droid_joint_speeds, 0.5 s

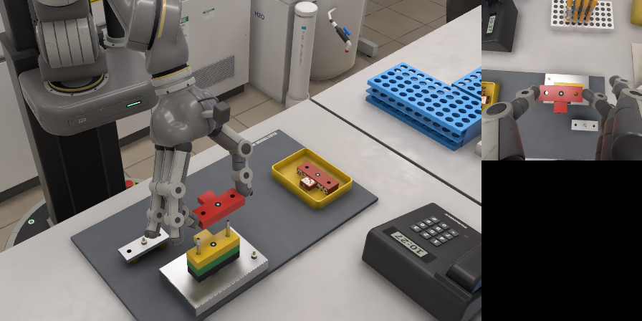R joints 16 10 18 104 -10 42 71, 681 15 153, 50 6 -86, 15 -99 1, 79, tips 0 -53 176, 30 95 176, 0 49 178, -30 102 174. Torso joints 594. Base. Camera 1232 -297 769, -64 41 -65, 53 85 2

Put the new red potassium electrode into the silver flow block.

[0.09, 0.10, 0.06, -0.09, -0.04, 0.01, -0.04, 0.58, 0.000, 0.000, 0.000, 0.000, 0.000, 0.000, 0.000, 0.000, 0.000, 0.000, 0.000, 0.000, 0.000, 0.000, 0.000, 0.000]
